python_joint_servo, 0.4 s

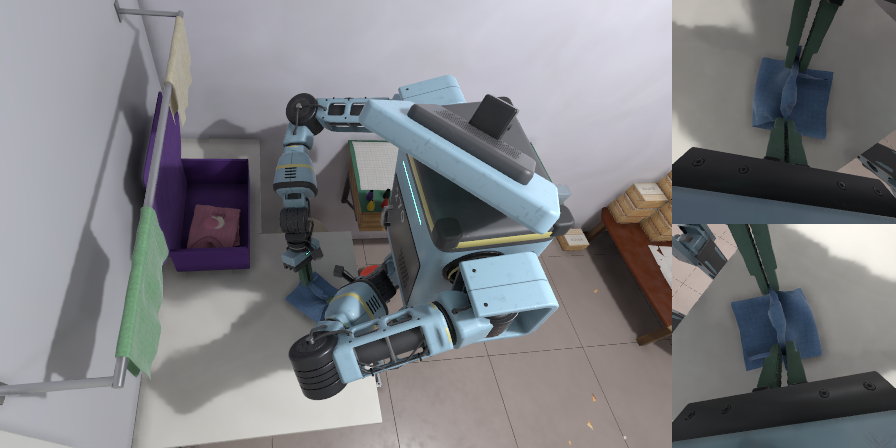R joints 79 30 -109 108 -99 44 -59, 297 -17 58, -18 45 -87, 72 67 19, 9. L joints 85 13 -135 134 -164 80 94, 231 53 60, 44 -22 -87, -72 -67 -19, 2. Torso joints 512. Base. Camera 419 498 1139, -18 -54 -82, -98 12 13
right.servo_j([1.371, 0.518, -1.896, 1.884, -1.736, 0.775, -1.032])
right.gripper.move(0.009)
left.servo_j([1.485, 0.230, -2.365, 2.333, -2.867, 1.396, 1.636])
left.gripper.move(0.002)
torso.move(0.512)
base.move(0.000, 0.000, 0.000)

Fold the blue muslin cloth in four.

right.servo_j([1.343, 0.547, -1.918, 1.906, -1.804, 0.737, -1.019])
right.gripper.move(0.006)
left.servo_j([1.459, 0.143, -2.396, 2.292, -2.862, 1.438, 1.690])
left.gripper.move(0.003)
